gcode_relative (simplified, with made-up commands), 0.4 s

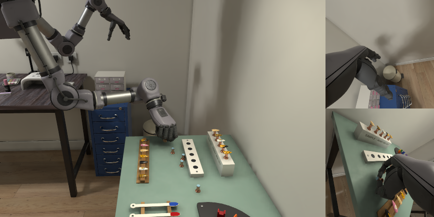R 454 -453 816, -11 -12 -99, 23 -97 9, 0, tips 15 35 108, 21 54 109, 5 43 68, -12 41 60, -27 39 55. L 523 215 1116, 0 0 -100, -100 0 0, 96, tips 15 12 123, 26 -105 124, 5 -106 125, -16 -106 122, -40 -102 103. Base. Camera 36 -1140 1331, 46 78 -42, 87 -50 2

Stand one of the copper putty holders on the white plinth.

T1 G91 G1 X3.4 Y2.2 Z5.6 A7.7 B-13.8 C-1.8 S0.6
